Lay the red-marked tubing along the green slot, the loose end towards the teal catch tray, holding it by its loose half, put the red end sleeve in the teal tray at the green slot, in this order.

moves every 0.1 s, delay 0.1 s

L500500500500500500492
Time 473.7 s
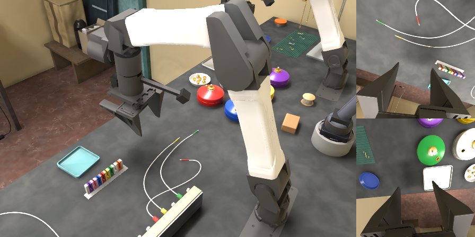C541 R564628520500600498445498417075 L485632397502600501446502416075

L504500499501508500500
L509500497503520500492
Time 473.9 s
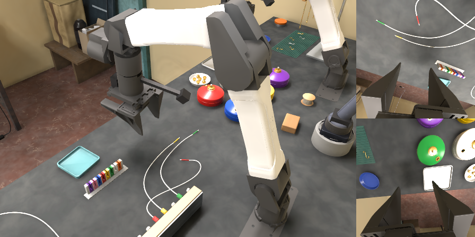C541 R564628520500600498445498417075 L485632397502600501446502416067

L516503491504535500500
L521506484504548499492
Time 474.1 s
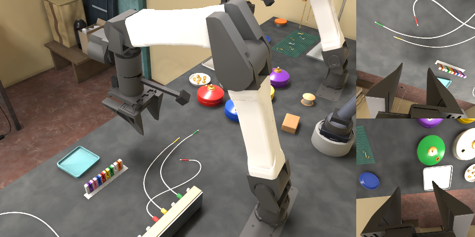C541 R564628520500600498445498417075 L486633397503600501441503419059

L522507479503559499500
L518509475502567500492
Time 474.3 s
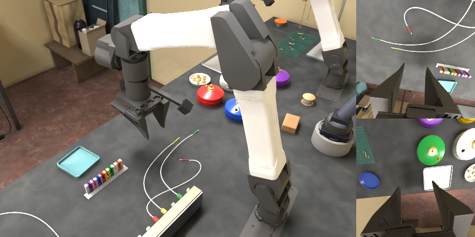C541 R564628520500600498445498417075 L490635393506600499426504433051

L516513473501573500500
L517515472501577500492
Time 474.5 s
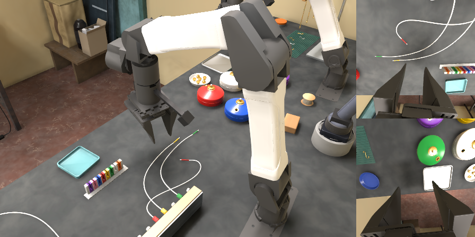C541 R564628520500600498445498417075 L494636389507600498411506456043

L516515473501579500500
L515515474502579501492
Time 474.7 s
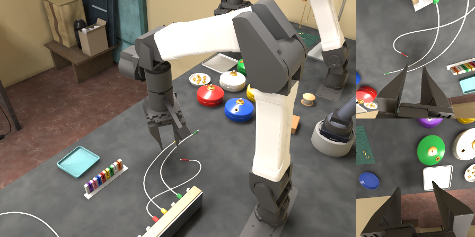C541 R564628520500600498445498417075 L499639384509599495401509487035

L513515476502575501500
L511515479502571502492
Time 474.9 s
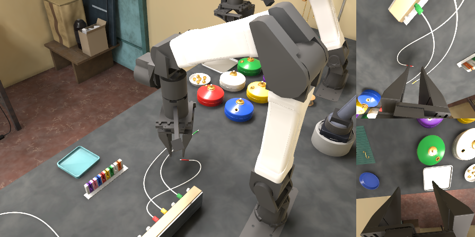C541 R564628520500600498445498417075 L503642379509599493403511521027

L507514482502562502500
L502512485502553503500
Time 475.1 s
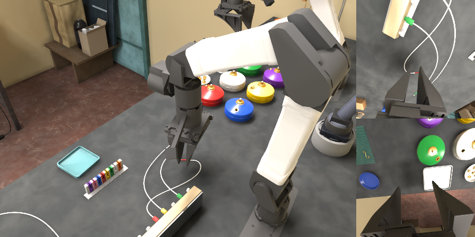C541 R564628520500600498445498417075 L506644375508599492414511549019

L498509489502540503500
hold
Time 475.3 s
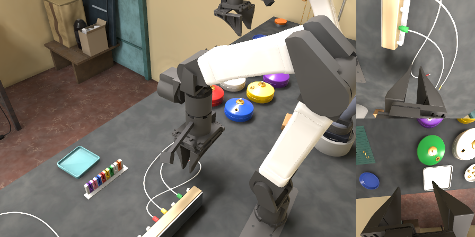C541 R564628520500600498445498417075 L508646373507599491428511568019

L492502498501517503500
hold
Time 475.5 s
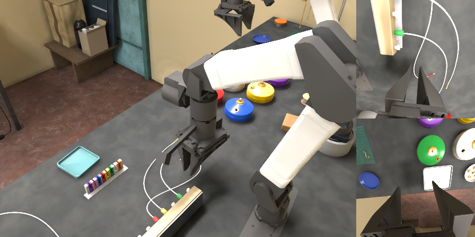C541 R564628520500600498445498417075 L508647372506599491437510577019

hold
L495504500500504504500
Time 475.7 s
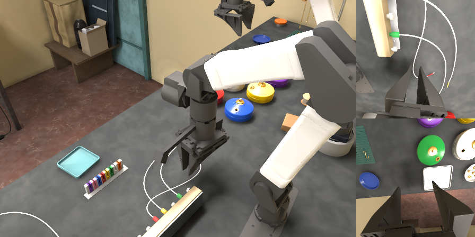C541 R564628520500600498445498417075 L508647372505600492440510579019

L497510502500505505500
L499518501499505504500
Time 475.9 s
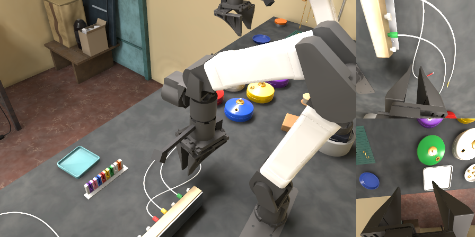C541 R564628520500600498445498417075 L507647373505600492441509580019

L500525499497505502500
L499526499497504502500
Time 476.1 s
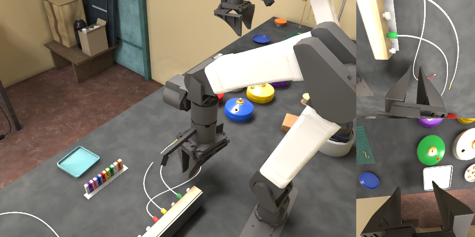C541 R564628520500600498445498417075 L508650372504600491442510581019

L498524499
L497519499498503502500
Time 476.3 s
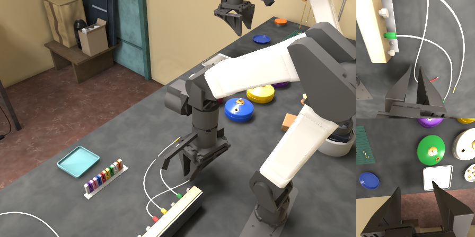C541 R564628520500600498445498417075 L509653372505599490443511581019

L496513500
L496511501499502502481
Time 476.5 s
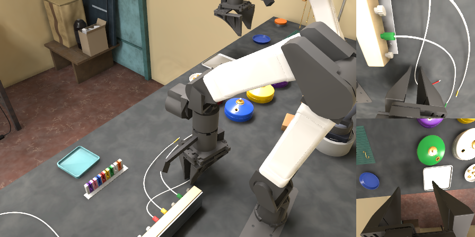C541 R564628520500600498445498417075 L509655372505599489443511581019

hold
hold
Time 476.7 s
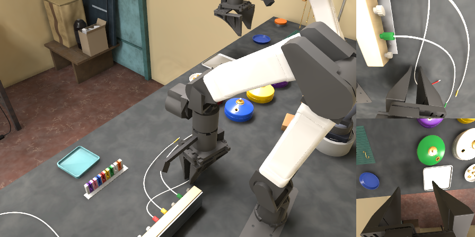C541 R564628520500600498445498417075 L508655373503600491443509582006

hold
hold
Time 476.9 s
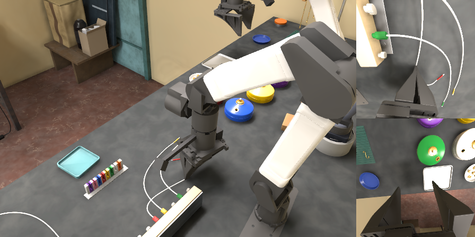C541 R564628520500600498445498417075 L507655374502600492443508582000

hold
L492502499498492502500
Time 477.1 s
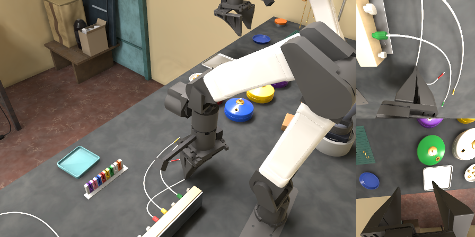C541 R564628520500600498445498417075 L507655374502600492443508582000

L484496503499482504500
L479495503499473505500
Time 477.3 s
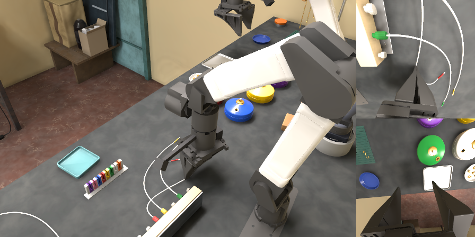C541 R564628520500600498445498417075 L507655373503600491442508581000

L477495502498467506500
L476496502498466507500
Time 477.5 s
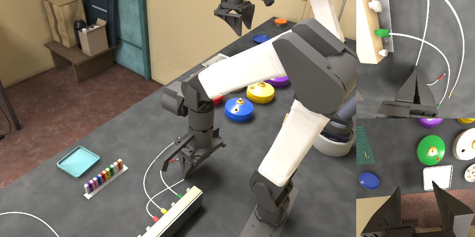C541 R564628520500600498445498417075 L506655374504599490434510574000

L479497501498466506500
L483498500497468505500
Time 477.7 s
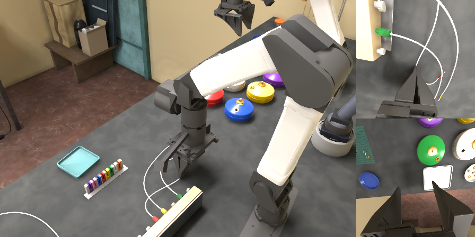C541 R564628520500600498445498417075 L504654374504599490424509564000

L484498500497469504500
L484498502498474504500
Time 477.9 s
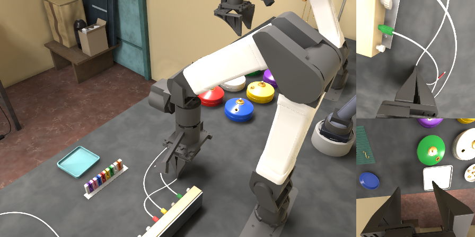C541 R564628520500600498445498417075 L502654374505599489416510553000

L484498504498480503500
L485499508
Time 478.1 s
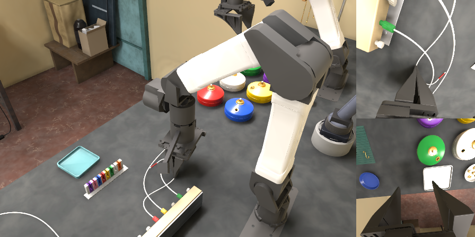C541 R564628520500600498445498417075 L500654375505599489410509543000

L485500512498493502500
L485500514
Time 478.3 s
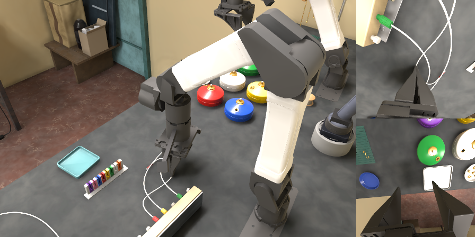C541 R564628520500600498445498417075 L498654376505599490408509538000

L485500516498499502500
L486500515
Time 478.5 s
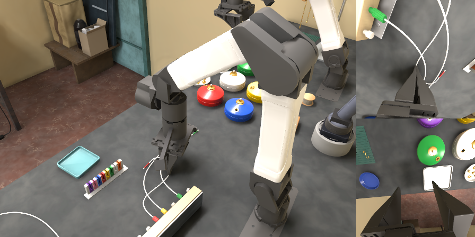C541 R564628520500600498445498417075 L497655378506599489407509536000

L486500517
L487500515
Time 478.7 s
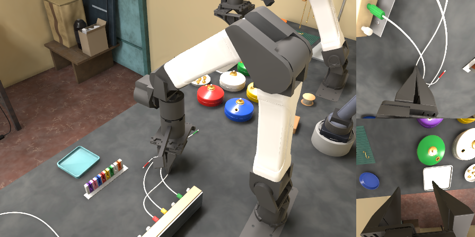C541 R564628520500600498445498417075 L496654379506599487407511536000

hold
hold
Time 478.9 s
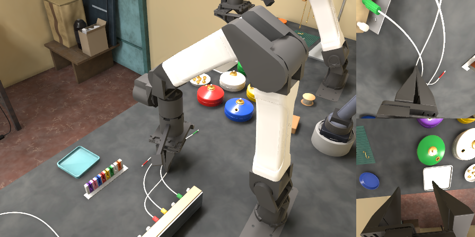C541 R564628520500600498445498417075 L495654380506599487407511536000

L492500507501500503500
hold
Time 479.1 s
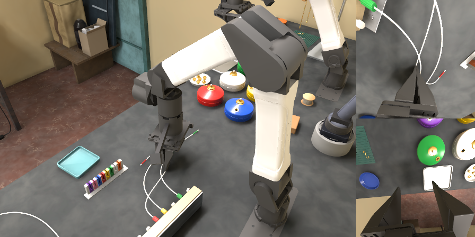C541 R564628520500600498445498417075 L495654381506599487407510537000

L493501506
L493501507
L493501510503502503500
L494501514505505503510
L495500515506506503506
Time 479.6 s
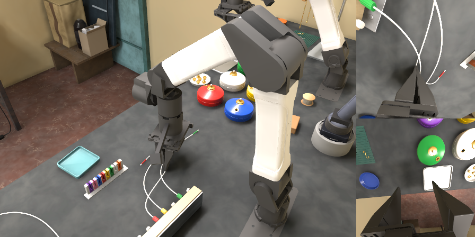C541 R564628520500600498445498417075 L495654381505599488407510537000

L497499514507507503500
L498498511506506503507
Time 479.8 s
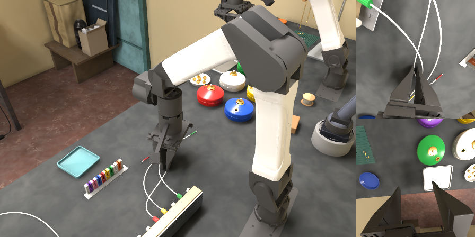C541 R564628520500600498445498417075 L494655382504599489408508538002

L499497509506506502512
L501497507505506502500
